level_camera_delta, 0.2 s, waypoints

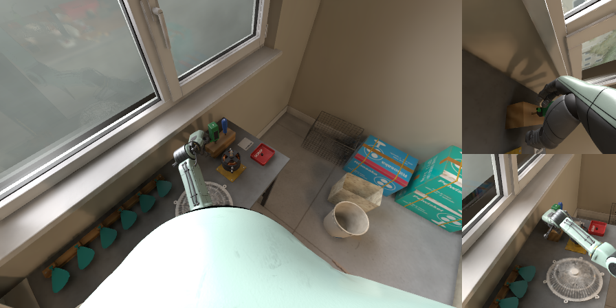R -131 800 586, 43 86 27, -27 -17 95, 68, tips 19 13 148, 31 100 150, 8 100 150, -13 48 80. Base. Head -8 56. Camera 935, 0 83 56, 100 0 0

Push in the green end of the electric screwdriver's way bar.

R499529499502500498500t500500500i500500500m500500500r500500500 B500500500 E499500
